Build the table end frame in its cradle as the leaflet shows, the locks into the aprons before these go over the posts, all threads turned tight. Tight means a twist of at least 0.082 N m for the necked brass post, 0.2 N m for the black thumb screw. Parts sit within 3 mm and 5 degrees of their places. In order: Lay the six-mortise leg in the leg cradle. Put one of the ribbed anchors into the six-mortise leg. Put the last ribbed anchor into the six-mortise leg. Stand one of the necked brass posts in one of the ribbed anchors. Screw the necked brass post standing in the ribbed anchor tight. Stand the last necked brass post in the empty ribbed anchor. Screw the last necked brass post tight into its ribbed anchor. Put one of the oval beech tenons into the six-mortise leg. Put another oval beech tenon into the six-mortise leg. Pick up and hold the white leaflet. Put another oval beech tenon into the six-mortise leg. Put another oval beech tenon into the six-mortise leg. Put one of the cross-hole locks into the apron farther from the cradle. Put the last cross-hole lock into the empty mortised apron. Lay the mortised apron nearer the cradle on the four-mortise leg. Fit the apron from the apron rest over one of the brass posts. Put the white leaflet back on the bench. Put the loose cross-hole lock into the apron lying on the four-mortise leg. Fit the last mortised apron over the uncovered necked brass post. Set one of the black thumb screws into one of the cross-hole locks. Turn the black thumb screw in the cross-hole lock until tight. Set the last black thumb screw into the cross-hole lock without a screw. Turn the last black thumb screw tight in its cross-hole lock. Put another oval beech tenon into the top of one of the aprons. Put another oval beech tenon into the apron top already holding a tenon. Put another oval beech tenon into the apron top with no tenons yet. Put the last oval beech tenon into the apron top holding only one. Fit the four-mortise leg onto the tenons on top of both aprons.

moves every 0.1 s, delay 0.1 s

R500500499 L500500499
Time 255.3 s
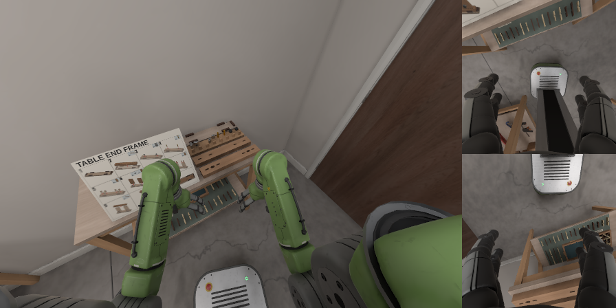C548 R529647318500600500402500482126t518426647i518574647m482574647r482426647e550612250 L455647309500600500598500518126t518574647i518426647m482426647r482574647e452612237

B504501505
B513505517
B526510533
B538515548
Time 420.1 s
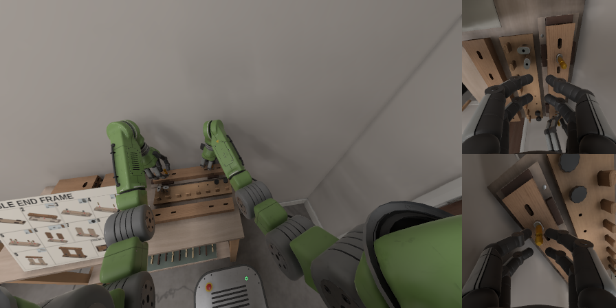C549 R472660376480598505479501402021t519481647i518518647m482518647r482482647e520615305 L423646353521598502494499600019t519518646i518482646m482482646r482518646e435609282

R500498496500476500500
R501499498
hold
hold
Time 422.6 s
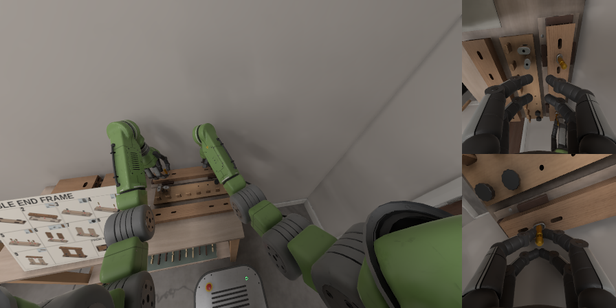C548 R477661380505598520403500525005t519490646i518512646m482505644r482495644e516617303 L423646353521598502494499600019t519518646i518482646m482482646r482518646e435609283

R508500496500560500500i500478489r500515492
R507500495500560500500t500514493m500485492
R507500495500556500500i500479490r500515493
R505500496500537500500m500486493r500514493
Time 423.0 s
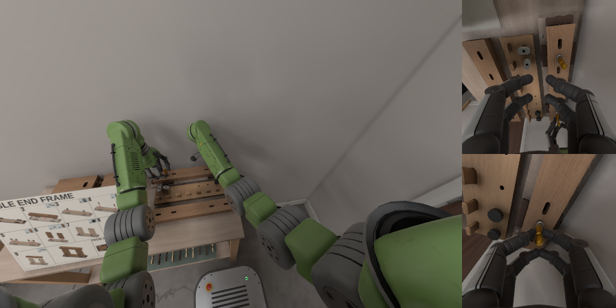C548 R480661378518598510455500589005t519490646i518511646m482505644r482495644e512612308 L423646353521598502494499600019t519518646i518482646m482482646r482518646e435609283

hold
Rt499515493
R504500500501500500500m500485492r500515492
hold
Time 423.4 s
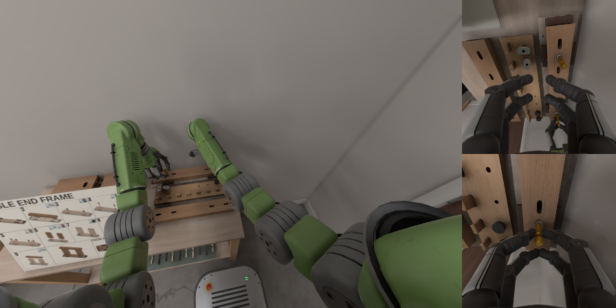C548 R480661376520598505476500597006t519489646i518511646m482505644r482494644e511609310 L423646353521598502494499600019t519518646i518482646m482482646r482518646e435609283

hold
R503499501500498500500t500512495i500484493m500489495r500511495
R503498501500496500500t500504498i500494498m500496498r500504498
R503498501500494500500t500499500i500501500m500501500r500499500
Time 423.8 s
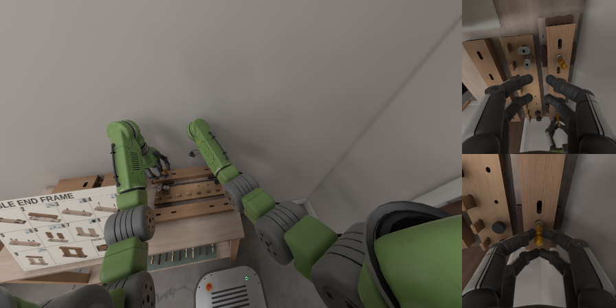C548 R480661377520598506475499597006t519489647i518511646m482505644r482494644e511609309 L423646353521598502494500600019t519518646i518482646m482482646r482518646e435609283

R503499502500489500500t500499500i500501500m500501500r500499500
R501499503500471500500t500499500i500502500m500502500r500498500
R498499504500453500500t500499500i500503500m500502500r500498500
R496499503500443500500t500495499i500506500m500506500r500494500
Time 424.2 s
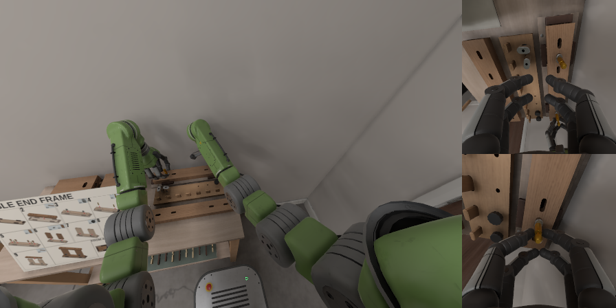C549 R480661378518598511449500586010t519487647i518513646m482508644r482492644e511610308 L423646352521598502495500600019t519518646i518482646m482482646r482518646e435609282

R495499502501442500500i500506500m500508501r500492501
R495499501501442500500i500503501m500508502r500492502
R494499501500442500500m500506502r500494502
R494499500500442499500
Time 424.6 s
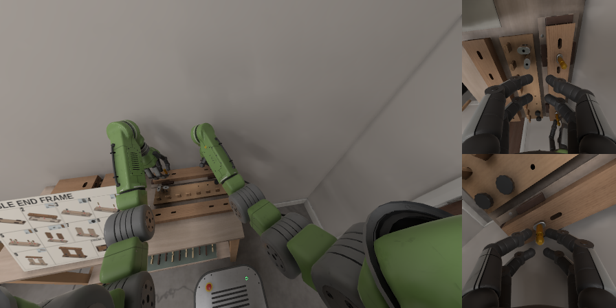C549 R477661380504598521402500520020t519482646i518518647m482515646r482484646e515616303 L423646353521598502494500600019t519518646i518482646m482482646r482518646e435609282

R494499498500441500500t499500501i500501500
R494500496500441500500m500501500
R495499495500442500500m500501500r500499500
R496500493500442500500
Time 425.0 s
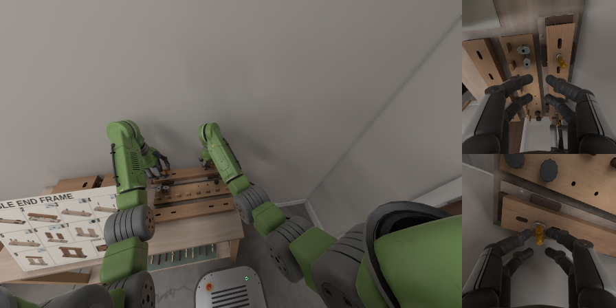C549 R473661379488598517419501441021t518482647i518519647m482518646r482482646e519617303 L423646353521598502494500600019t519518646i518482646m482482646r482518646e435609282

R497499493500442500500
R498499493500442500500
R499498493501446500500i500499500
R500498495500465500500
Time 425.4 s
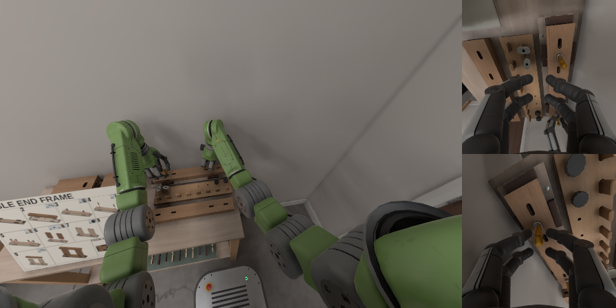C549 R472661376480598503488501401021t518482647i518519647m482518646r482482646e520614306 L423646353521598502494499600019t519518646i518482646m482482646r482518646e435609282

R501499497500486500500
hold
hold
R501499499500500500500
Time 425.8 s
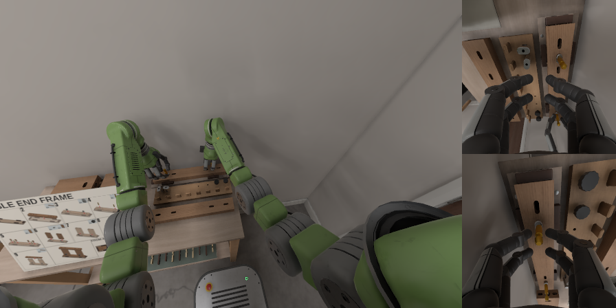C549 R472661375479598499510501400020t518482647i518518647m482518646r482482646e520612308 L423646352521598502494500600019t519518646i518482646m482482646r482518646e435609282

hold
Rt500506500i500495500m500495500r500504500
hold
Rt500506500i500494500r500504500
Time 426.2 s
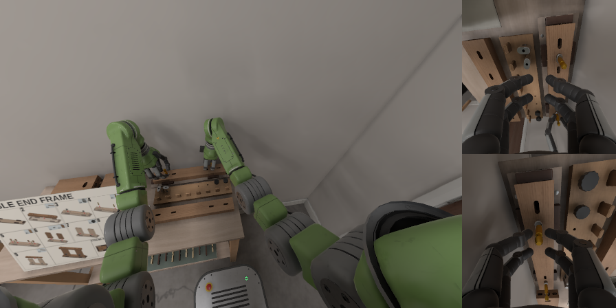C549 R472661375480598498510501400016t518485647i518516647m482517647r482483646e520611308 L423646352521598502494500600019t519518646i518482646m482482646r482518646e435609282

Rt500506500i500494500m500495500r500504500
Rt500506499i500494499m500495500r500504500
Rt500501499i500499499m500495500r500504500
R501500498m500495500r500505500
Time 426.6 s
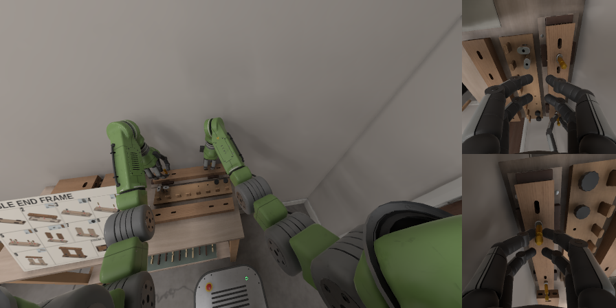C549 R472661375480598499510501400008t518489648i518513648m482511647r482488646e520612308 L423646352521598502494500600019t519518646i518482646m482482646r482518646e435609282

Rm500495500r500505500
Rm500495500r500505500
Rr500505500
R501499499t500507497i500491497m500492496r500508496
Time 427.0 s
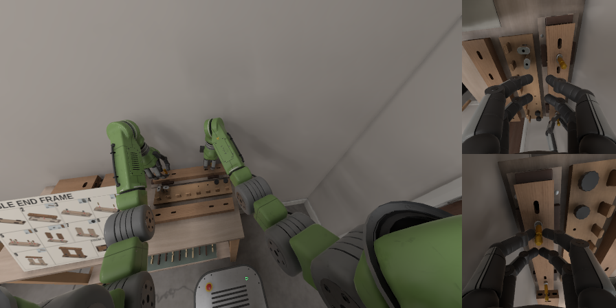C549 R472661375480598499510501400010t518487647i518513647m482506647r482492647e520612308 L423646352521598502494500600019t519518646i518482646m482482646r482518646e435609282

Rt500518491i500475487m500476485r500523486
Rt500528484i500463476m500464473r500535474
Rt500529482i500461473m500463471r500537472
R501499500500511500500i500462474r500536473
R502500502500530500500t501528483
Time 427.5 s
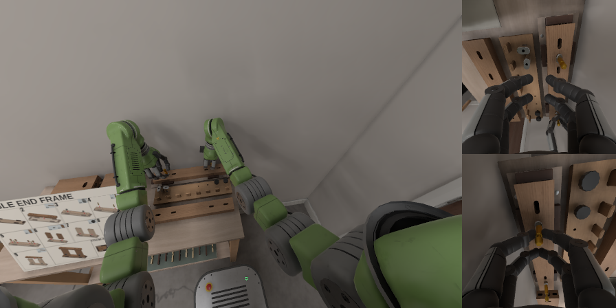C549 R472661375480598499509500400005t518490646i518511646m482504645r482495645e520612308 L423646352521598502494500600019t519518646i518482646m482482646r482518646e435609282

R503500504500544500500
R504500504500549501500
R505500504500550501500
R506500504500550500500
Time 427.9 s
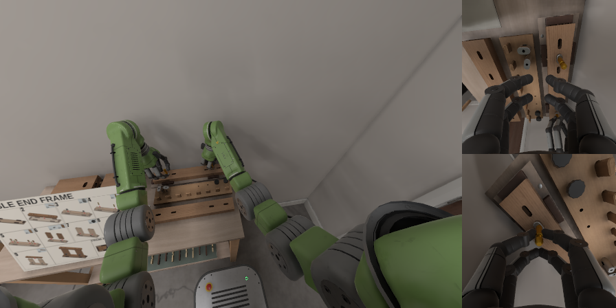C549 R472661377482598511450500413005t519490646i518511646m482504645r482495645e521616305 L423646352521598502494500600019t519518646i518482646m482482646r482518646e435609282

R506500503500551500500
R507500502500551500500
R508500501500550500500
R508500500500550500500
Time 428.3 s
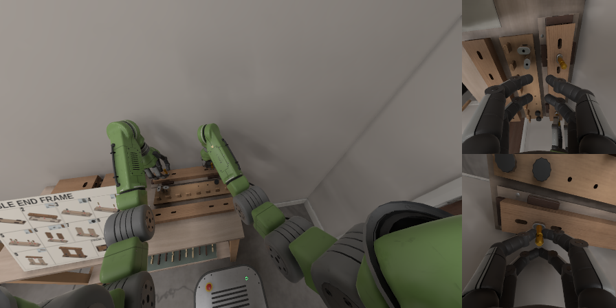C549 R475661379493598520405500468005t519491646i518511646m482504645r482495645e519618303 L423646353521598502495500600019t519518646i518482646m482482646r482518646e435609282

R507500500500547500500
R507500499500542500500
R506500499500535500500
R505500499501528500500
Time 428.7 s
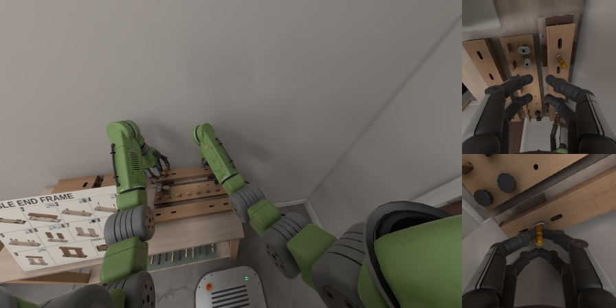C548 R477661380507598520405500531004t519491646i518511646m482504645r482495645e516616304 L423646353521598502494499600019t519518646i518482646m482482646r482518646e435609283

R505500499501524500500
R504500498500522500500
R504500498500522500500
R504500498500522501500
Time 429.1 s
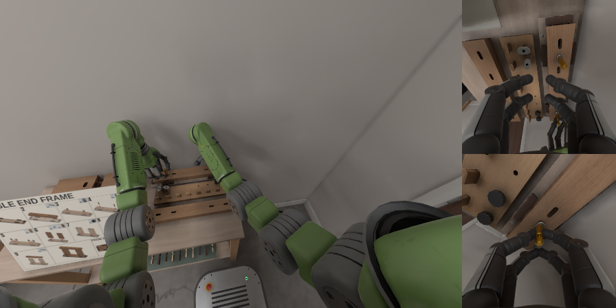C548 R479661379513598517421500561005t518490646i518511646m482504645r482495645e514614305 L423646353521598502494499600019t519518646i518482646m482482646r482518646e435609283

R504500498500522501500
R504500498500522500500
R503500498500522500500
R503499497500522500500
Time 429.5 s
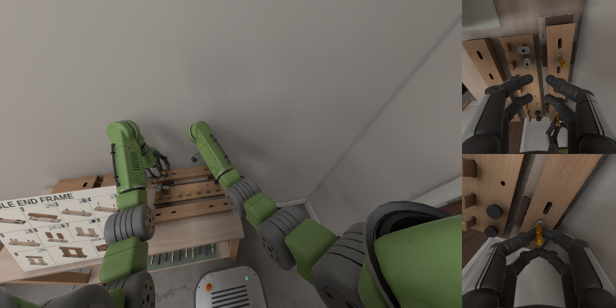C548 R479661378517598512444500583004t518490646i518511646m482504645r482495645e512612307 L423646353521598502494499600019t519518646i518482646m482482646r482518646e435609283

R503499498500522500500
R503500498500522500500
R503499498500518501500
R501499498
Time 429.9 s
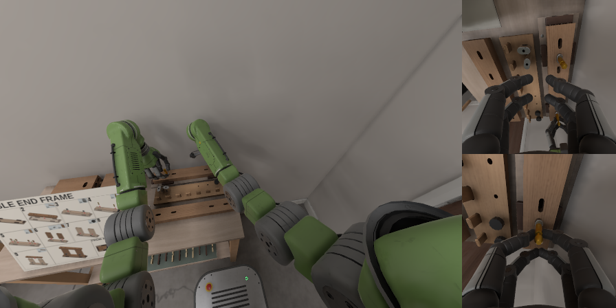C548 R480661377520598506471500596003t518491646i518510645m482504645r482495645e511610309 L423646353521598502494499600019t519518646i518482646m482482646r482518646e435609283

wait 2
Rt500514493i500479490m500480489r500520489
Rt501500500i500499500m500499500r500501500
Rt500499500i500501500m500501500r500499500
Rt500499500i500501500m500501500r500499500
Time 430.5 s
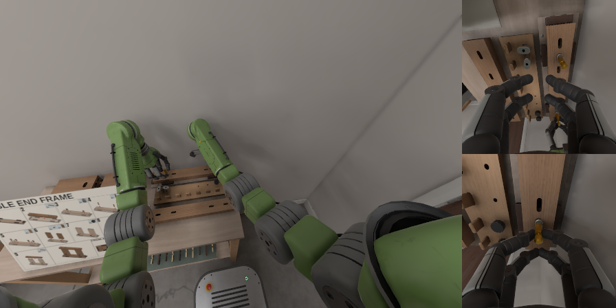C549 R480661377520598505476500597005t518489646i518510646m482505646r482494646e511609310 L423646353521598502494500600019t519518646i518482646m482482646r482518646e435609282

Rt500499499i500502499m500501499r500499499
Rt500499499i500502499m500502499r500498499
Rt500494500i500508500m500510500r500491500
Rt501492500i500507501m500511501r500491501
Rt501494501i500504501r500492501
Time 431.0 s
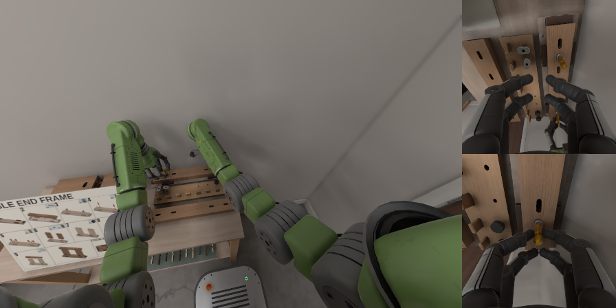C549 R480661377520598505476500597013t518486646i518514645m482509645r482490645e511609309 L423646352521598502494500600019t519518646i518482646m482482646r482518646e435609282

Rt500499501i500501501
hold
R502498499500498500500t500502500m500501500
R501497499500496500500
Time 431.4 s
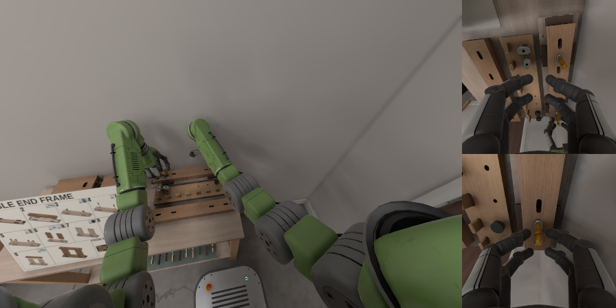C549 R480661377520598505476500597022t518481647i518518646m482518647r482482646e511609309 L423646352521598502494500600019t519518646i518482646m482482646r482518646e435609282

R501498500501493500500
R500499501501483500500
R499499502500468500500
R498499503500456499500
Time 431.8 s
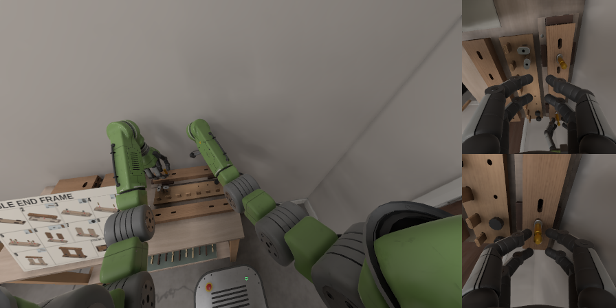C549 R480661377519598508463499593021t519482647i518518646m482518647r482482646e511610308 L423646352521598502494500600019t519518646i518482646m482482646r482518646e435609282

R498499503500451499500
R497499503500451500500m500502500
R496499502500452500500
R496500501500462500500
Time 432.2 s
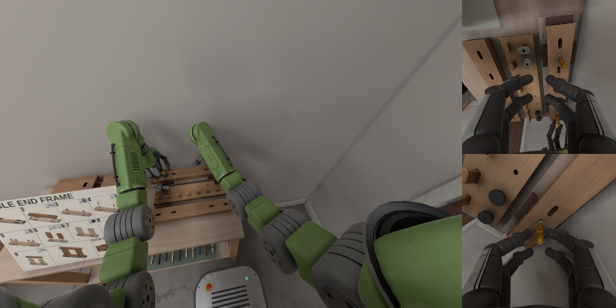C548 R478661379511598518414500551021t519482647i518518646m482518646r482482646e514615305 L423646353521598502494500600019t519518646i518482646m482482646r482518646e435609282

R498500499500480500500
hold
hold
hold
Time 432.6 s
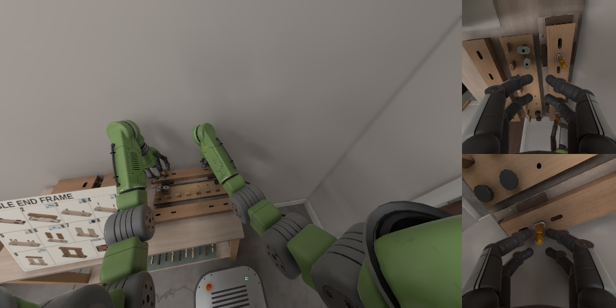C549 R477661380504598521402500519021t519482647i518518646m482519646r482482646e516617303 L423646353521598502494500600019t519518646i518482646m482482646r482518646e435609282

R501499498
R501498498500500500500
R501498498
hold
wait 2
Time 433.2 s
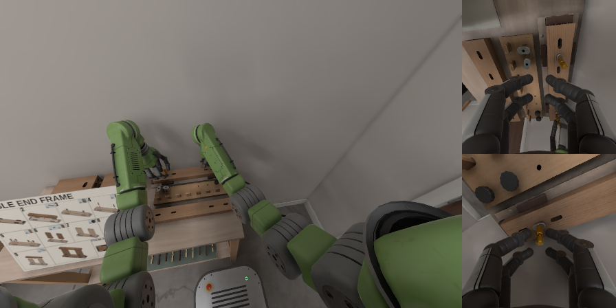C549 R477660379504598521402500519021t519482647i518518646m482519646r482482646e516617303 L423646353521598502494500600019t519518646i518482646m482482646r482518646e435609282

Rt500505500i500495500m500496500r500504500
hold
Rt500505500i500495500m500496500
Rt500505500i500495500m500495500r500504500
Rt500505500i500495500r500504500
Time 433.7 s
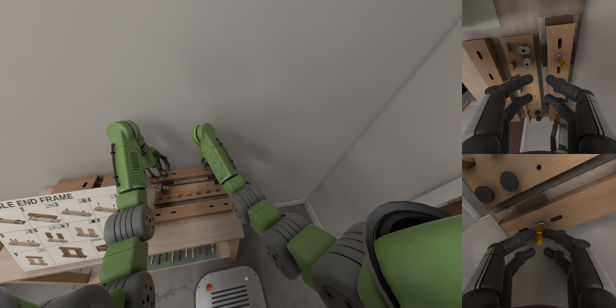C549 R477660379504598521402500519011t519487647i518514647m482515646r482486646e516617303 L423646353521598502494500600019t519518646i518482646m482482646r482518646e435609282

Rt500505500i500500499m500495500r500504500
Rt500500499i500500499m500495500r500504500
Rt500499499m500495500r500504500
Rm500495500r500504500
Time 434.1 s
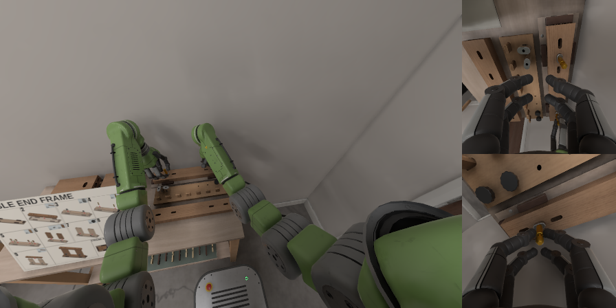C549 R477660379504598521402500519010t519489647i518514647m482509647r482490646e516617303 L423646353521598502494500600019t519518646i518482646m482482646r482518646e435609282

Rm500495500r500504500
Rt500501500m500499500r500501500
Rt500512495i500483493m500484492r500515492
Rt500523488i500468483m500470480r500530481
Rt500529482i500460473m500462470r500538471
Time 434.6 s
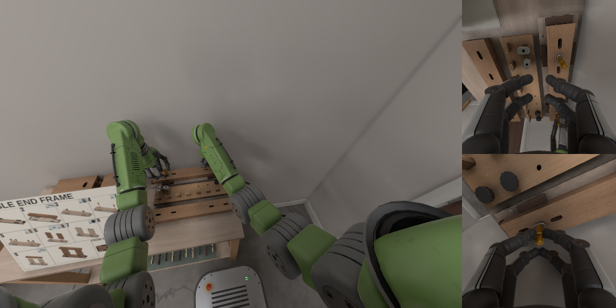C549 R477661379504598521402500519007t519490646i518512646m482505646r482494646e516617303 L423646353521598502494500600019t519518646i518482646m482482646r482518646e435609282

R502499499500504500500t500527483i500462474m500463472r500537473
R503500499500512500500
R503500498500518500500t500524486i500465478m500466476r500534477
R504500498500520500500t500520489i500470483m500472481r500528482
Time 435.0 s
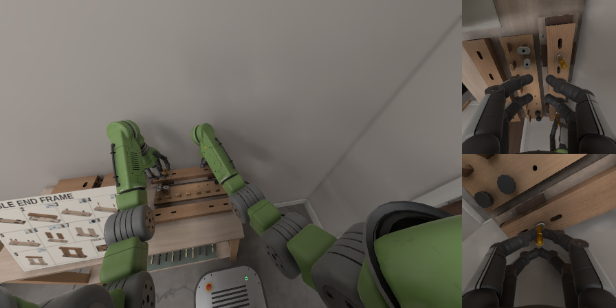C549 R477661379506598520404500529004t518491645i518511645m482504645r482495645e515617303 L423646353521598502494500600019t519518646i518482646m482482646r482518646e435609282

R504500499500520500500t500523487i500467480m500468478r500532479
R504500498500520500500t500517492i500474487m500475485r500525486
R504500498500520500500t501516492i500476488m500477486r500523487
R504500498500520500500t501519490i500472485m500473483r500527484
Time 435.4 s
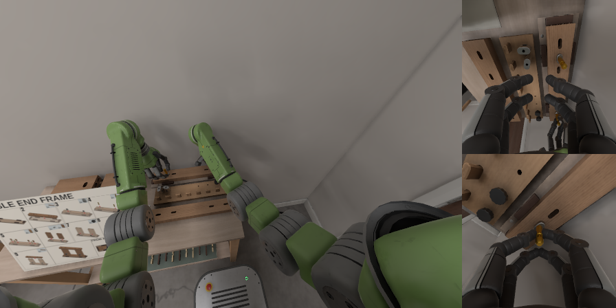C549 R478661379512598518417500555005t517490646i518511645m482504645r482494645e514615304 L423646353521598502494499600019t519518646i518482646m482482646r482518646e435609282

R504500498500520500500t501522488i500469482m500470480r500531480
R504500497500520500500t501525485i500465478m500467476r500534476
R504500497500520500500t502527483i500462475m500464472r500537473
R504500497500520500500
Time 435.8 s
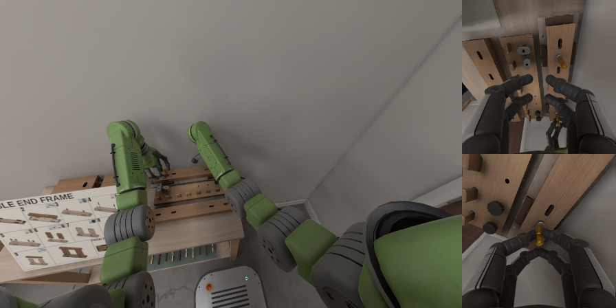C549 R479661378516598514435500576005t517490646i518511645m482504645r482495645e513613306 L423646353521598502494499600019t519518646i518482646m482482646r482518646e435609282

R504500498501520500500i499463475
R505500498501520500500i499463475
R505499498500520500500
R506500498500520500500
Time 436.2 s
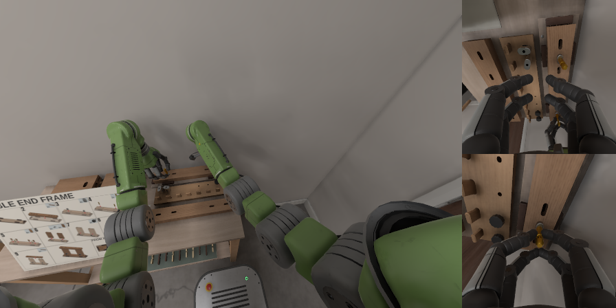C548 R479661377519598509459499591002t519492645i518511645m482504645r482495645e512611308 L423646353521598502494499600019t519518646i518482646m482482646r482518646e435609283

R506499499500516500500t499524486i499463476
hold
hold
hold
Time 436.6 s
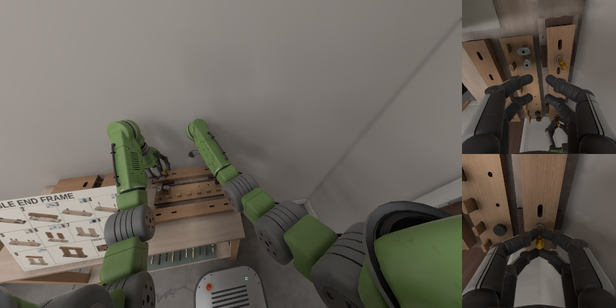C549 R480661376520598505476500597000t520494644i518509644m482504645r482495645e511609309 L423646353521598502494500600019t519518646i518482646m482482646r482518646e436609282

Rt499512494i500480490m500480489r500520489
Rt500499500i500499500m500499500r500501500
Ri500501500m500501500r500499500
Rt500499500m500501500r500499500
Rt499499499i500500499m500501499r500499499
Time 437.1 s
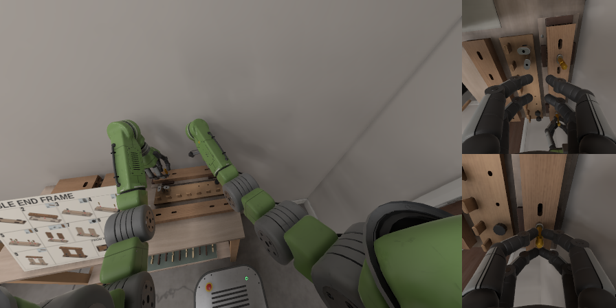C549 R480661376520598505476500597005t521491645i518512646m482506646r482493646e511609309 L423646353521598502495500600019t519518646i518482646m482482646r482518646e436609282

Rt499499499i500500499m500502499r500498499
Rt499494500i500505500m500510500r500491500
Rt499491501i500507500m500510501r500491501
Rt499491502i500507501m500509501r500492501
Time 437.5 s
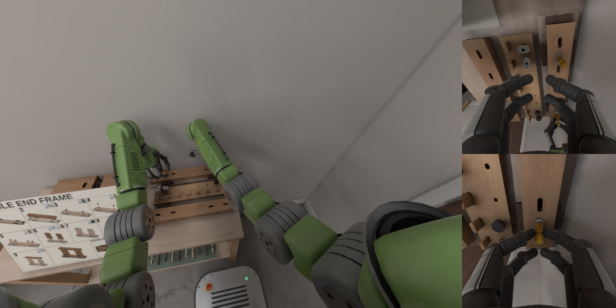C549 R480661376520598505476500597013t520486645i518516645m482511646r482488645e510609309 L423646352521598502494500600019t519518646i518482646m482482646r482518646e435609282

Rt499497502i500502501
R501496498t499500501i500499501 L498494499504503505500
R502492499m500501500r500499500e499499501 L493485500509510513500e508498490
R502485499e499500502 L485475498515513520500e511500481
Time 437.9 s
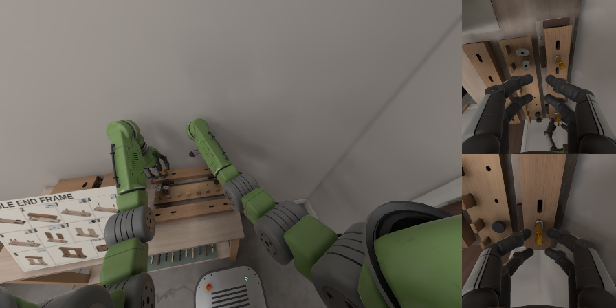C549 R480660376520598505475500597022t518481647i518519647m482518646r482482646e511609309 L422645353516599505498496600019t519518646i518482646m482482646r482518646e435610282

R502479499 L478466494520511522500
R501481498 L479468493519506518500
R501489498 L488481495
Re501491499 L497496499502501503500
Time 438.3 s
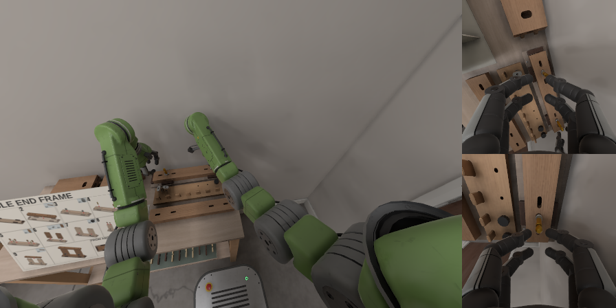C548 R480653377520598506475499597021t518481647i518518647m482518646r482482646e510608310 L413632352492596528515473595019t519518646i518482646m482482646r482518646e439612273

hold
hold
hold
hold
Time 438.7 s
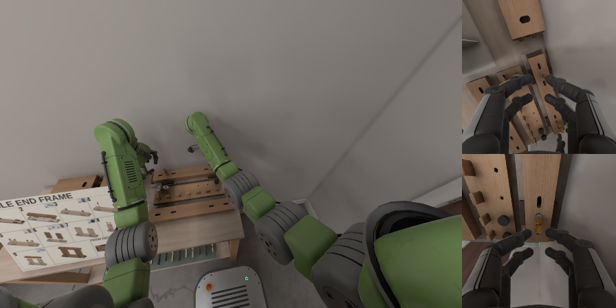C549 R480653376520598505475500597021t518481647i518518647m482518646r482482646e510606310 L412632352491596528516474595019t519518646i518482646m482482646r482518646e440612271

R502498497 L502498497
R502498497 L502498497
R502498498
R502499498
